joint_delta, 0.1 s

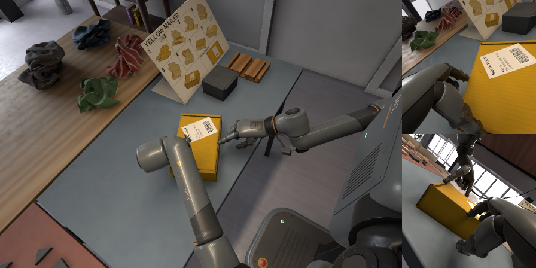R joints -16 39 -43 118 -34 -23 56, 435 -82 54, 42 21 -88, 79 39 47, 31, tips 21 24 124, 28 99 126, 6 44 75, -13 40 67. L joints 23 22 -27 97 38 -74 17, 570 74 77, -25 -19 -95, -89 43 15, 71, tips 16 13 122, 29 -104 124, 6 -44 75, -13 -40 67. Torso joints 730. Base. Camera 230 311 794, 37 -41 -83, -83 -55 -10

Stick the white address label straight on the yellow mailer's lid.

R513497495492507495499501t500500500i500502499m500500500r500500500 L496499499498498508498499t501499501i500499500m500500500r500500500 B500500500
